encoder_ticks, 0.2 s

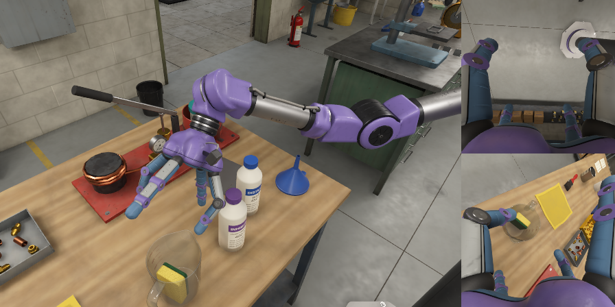R joints 69 -5 41 62 -98 70, 884 -37 235, 38 59 -71, 85 -53 2, 121, tips 0 -71 179, 139 0 164, 0 70 179, -146 0 158. L joints -1 137 118 156 -81 133, 444 406 299, 0 0 -100, 0 -100 0, 195, tips 0 110 179, 110 0 179, 0 -110 179, -110 0 179. Camera 799 361 747, -7 -75 -66, -100 7 3
2838,1987,2514,2756,933,2841,121,0,-71,179,139,0,164,0,70,179,-146,0,158,2033,3607,3388,3827,1123,3563,195,0,110,179,110,0,179,0,-110,179,-110,0,179

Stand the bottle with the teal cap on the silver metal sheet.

2792,2035,2599,2801,886,2867,122,0,-70,179,146,0,158,0,70,178,-146,0,157,2032,3609,3388,3827,1124,3562,195,0,110,179,110,0,179,0,-110,179,-110,0,179
